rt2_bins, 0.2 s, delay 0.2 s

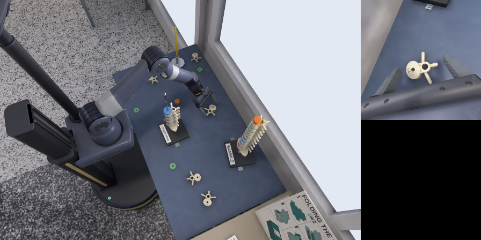R 638 -31 44, 32 -59 -74, -88 -48 0, 97. Base. Camera 253 -581 1287, 14 40 -91, 92 -39 -3

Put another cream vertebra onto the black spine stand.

0 128 127 123 128 128 128 29 128 128 128
